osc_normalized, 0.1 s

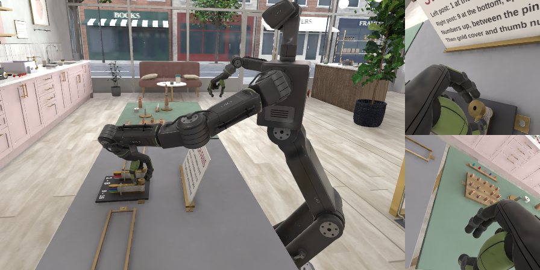R 437 -372 266, 1 0 -100, 98 20 1, 33, tips 15 23 124, 24 70 126, 6 71 125, -10 40 66, -22 39 60. L 472 385 63, 0 1 -100, 32 95 1, 32, tips 15 -23 124, 24 -70 125, 7 -71 125, -10 -41 61, -21 -40 55. Base. Camera -79 1172 561, 34 -88 -32, -93 -37 2

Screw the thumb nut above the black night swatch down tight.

[0.001, -0.002, -0.001, 0.000, 0.000, 0.000, 0.32, 0.000, 0.000, 0.000, 0.000, 0.000, 0.000, 0.000, 0.000, 0.000, 0.000, 0.000, 0.000, 0.000, 0.000, 0.000, -0.002, -0.001, 0.005, 0.001, 0.000, 0.305, 0.33, 0.000, 0.000, 0.000, 0.000, 0.000, 0.000, 0.000, 0.000, 0.000, 0.000, 0.000, 0.000, 0.000, 0.000, 0.000, 0.000, 0.000, 0.000]
